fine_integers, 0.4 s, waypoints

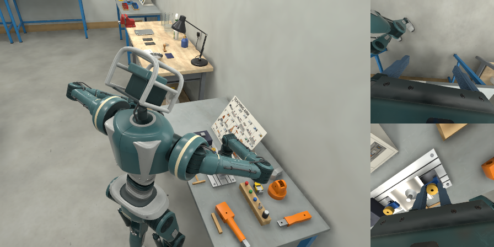R 429 -220 874, 0 0 -100, -82 -57 0, 27. L 300 344 930, 0 0 -100, 71 70 0, 110. Base. Camera -530 -558 1956, 66 42 -62, 57 -82 5
42880,-22049,87417,-27835,14518,-56,2701,30001,34372,93017,12056,28949,-12,11000,0,0,0

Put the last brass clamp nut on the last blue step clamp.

42890,-22046,87310,-18507,25290,-24,45,30026,34362,93034,12055,28952,-9,11000,5,2,-1
